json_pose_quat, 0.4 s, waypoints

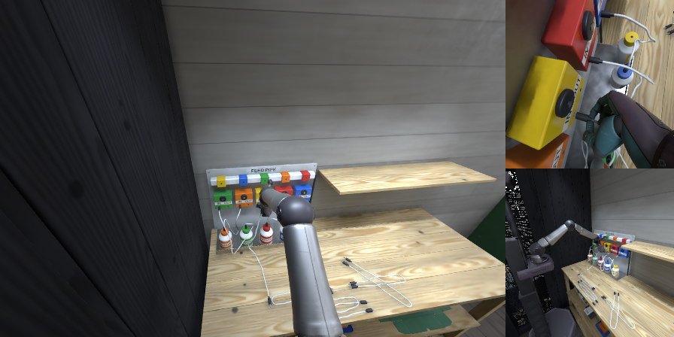R 805 3 230, 55 53 -64, 0 -77 -64, 0, tips 18 40 104, 19 54 106, 7 45 65, -10 41 58, -21 40 52. Base. Camera 34 142 924, 87 -11 -47, -13 -99 0
{"arm": {"position": [0.805, 0.003, 0.230], "rotation": [0.326, -0.900, 0.099, -0.272], "gripper": 0.000, "thumb": [0.018, 0.040, 0.104], "index": [0.019, 0.054, 0.106], "middle": [0.007, 0.045, 0.065], "ring": [-0.010, 0.041, 0.058], "little": [-0.021, 0.040, 0.052]}, "base": [0.000, 0.000, 0.000]}

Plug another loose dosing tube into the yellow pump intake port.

{"arm": {"position": [0.810, 0.002, 0.231], "rotation": [0.324, -0.899, 0.099, -0.277], "thumb": [0.022, 0.064, 0.087], "index": [0.025, 0.030, 0.088], "middle": [0.007, 0.045, 0.063], "ring": [-0.010, 0.043, 0.056], "little": [-0.021, 0.041, 0.051]}, "base": [0.000, 0.000, -0.001]}
